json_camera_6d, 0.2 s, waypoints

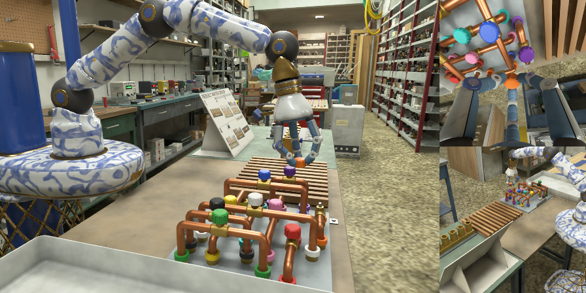R 184 28 710, 18 98 10, 91 -21 36, 21, tips 0 -20 146, 15 8 146, -17 9 146. Base. Camera 338, -1 -97 -24
{"arm": {"position": [0.184, 0.028, 0.710], "rotation": [-0.370, -0.030, 0.929, 0.911, -0.210, 0.356], "gripper": 0.021, "thumb": [0.000, -0.020, 0.146], "index": [0.015, 0.008, 0.146], "middle": [-0.017, 0.009, 0.146]}, "base": [0.000, 0.000, 0.000]}

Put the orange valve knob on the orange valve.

{"arm": {"position": [0.205, 0.053, 0.668], "rotation": [-0.408, -0.017, 0.913, 0.892, -0.221, 0.395], "gripper": 0.006, "thumb": [0.000, -0.005, 0.139], "index": [-0.001, -0.002, 0.136], "middle": [0.000, -0.002, 0.136]}, "base": [0.000, 0.000, 0.000]}
